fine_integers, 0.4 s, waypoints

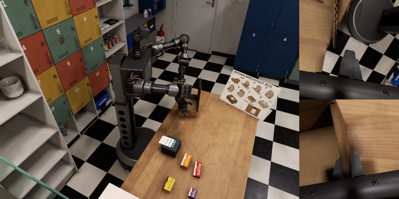R 491 -104 26, 40 0 -91, 1 -100 1, 9. L 367 217 50, -16 -18 -97, -99 0 16, 0. Base. Camera 474 -1444 1305, -18 75 -64, 98 20 -3
49139,-10371,2566,30672,198,6468,890,36742,21712,5009,20609,-20414,262,0,0,0,0

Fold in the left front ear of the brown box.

49102,-10458,2362,30675,165,6230,447,36384,16402,4296,20515,-20334,36,0,7,0,-2
